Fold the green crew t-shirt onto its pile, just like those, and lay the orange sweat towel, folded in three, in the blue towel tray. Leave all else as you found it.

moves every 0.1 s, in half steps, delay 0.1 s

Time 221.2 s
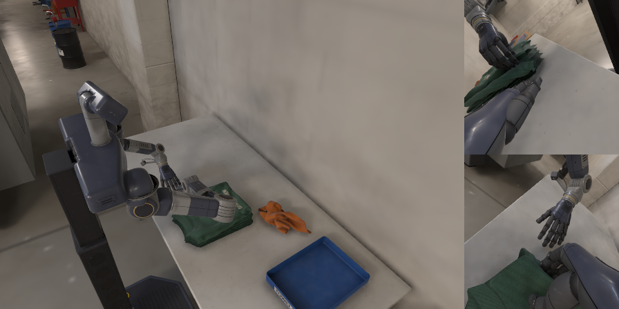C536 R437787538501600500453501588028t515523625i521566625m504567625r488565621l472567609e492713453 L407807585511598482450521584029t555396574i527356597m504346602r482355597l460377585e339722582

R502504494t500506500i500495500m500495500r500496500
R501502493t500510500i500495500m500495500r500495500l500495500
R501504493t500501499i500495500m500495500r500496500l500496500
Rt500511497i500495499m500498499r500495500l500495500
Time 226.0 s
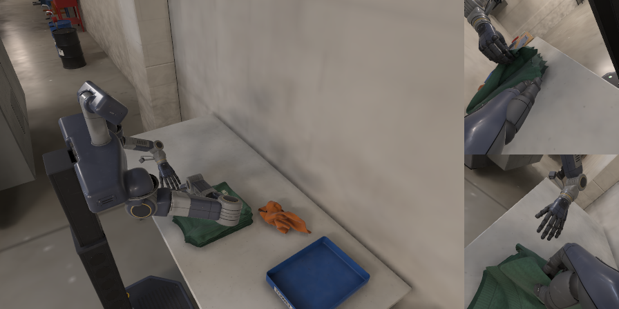C536 R444776528500600500453500588002t513539623i516556625m503555625r487550622l473551609e497704442 L408798580511598481450522584029t555396574i527356597m504346602r482355597l460377585e333718582

R505486491 L505480471
R505488491 L509486469
R505490491 L513490464
R505490491 L514492460e500500500
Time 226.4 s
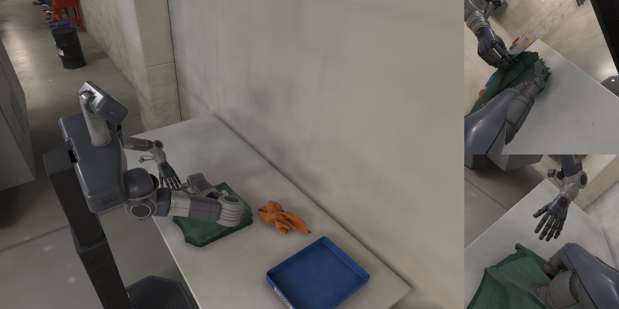C536 R445773526500600500453500588002t513539623i516556625m503555625r487550622l473551609e498702440 L410794572511597481450522584029t555396574i527356597m504346602r482355597l460377585e331717581

R503490492 L515494461e502498501
R502492494 L515494461e504502501
R501492493 L517496462e504506501
R501494493 L513498470e504506501
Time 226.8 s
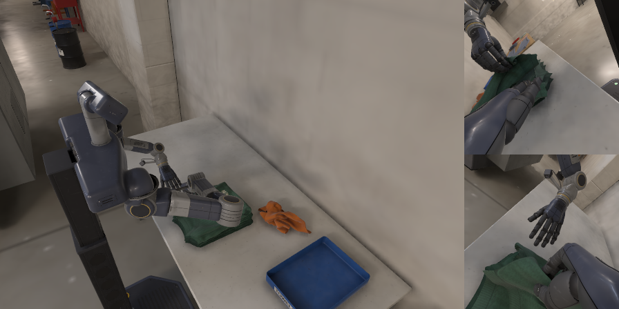C536 R446772525500600500453500588002t513539623i516556625m503555625r487550622l473551609e498701438 L414794564511598481450522584029t555396574i527356597m504346602r482355597l460377585e331717581

R501496496 L508498476e504504501
L504498485e504502501
hold
hold
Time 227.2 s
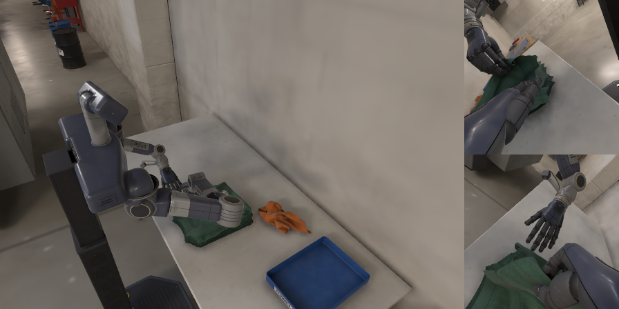C536 R446772525500600500453500588002t513539623i516556625m503555625r487550622l473551609e498701438 L415794562511597481450522584029t555396574i527356597m504346602r482355597l460377585e331718581

hold
L500502497
L500506497
L500508497498500499500
L498510496
L498512496
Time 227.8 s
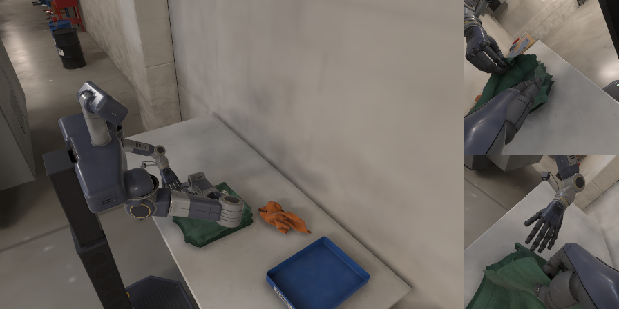C536 R446772525500600500453500588002t513539623i516556625m503555625r487550622l473551609e498701438 L415795562512597480450523583029t555396574i527356597m504346602r482355597l460377585e332719580

L498514496
L499514494498500499500
L501512493
L503512492
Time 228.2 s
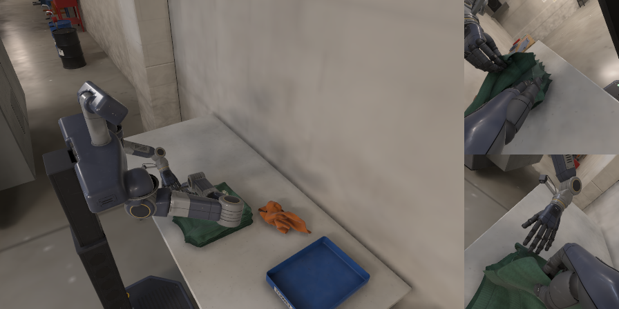C536 R446772525500600500453500588002t513539623i516556625m503555625r487550622l473551609e498701438 L415798561512597479450524583029t555396574i527356597m504346602r482355597l460377585e332721579

L505510491
L507506488
L508502486
L510500485
